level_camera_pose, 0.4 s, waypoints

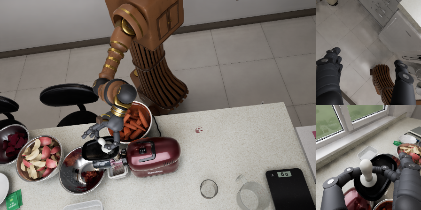R -330 842 299, -51 50 -70, -81 0 59, 15, tips 0 -20 129, 23 79 145, 0 13 130, -23 78 145. L 392 876 1196, 28 90 -33, -69 -5 -72, 126, tips 0 76 145, 23 -74 147, 0 -74 147, -23 -74 147. Camera 1200, -11 87 48, 99 12 0
R418711325449550430419500559015t500500500i500500500m500500500r500500500 L598719549528590467431495428126t500500500i500500500m500500500r500500500

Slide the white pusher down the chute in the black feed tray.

R418713325449550430419500559000t500504498m500493497
